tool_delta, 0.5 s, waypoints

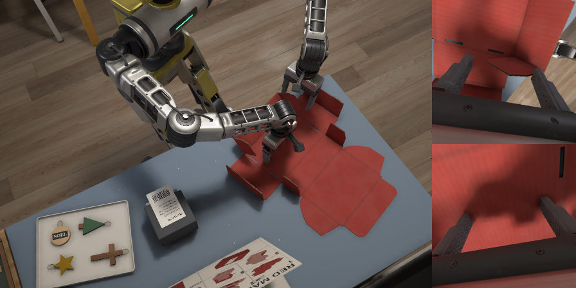R 155 1220 631, 1 100 -1, -67 0 -75, 100. L 221 1148 775, -11 99 -9, -75 -2 66, 86. Base. Camera 1235, -3 88 47, 100 4 0

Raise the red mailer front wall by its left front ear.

R499501517500499499501 L497446512502500500499 B500500500
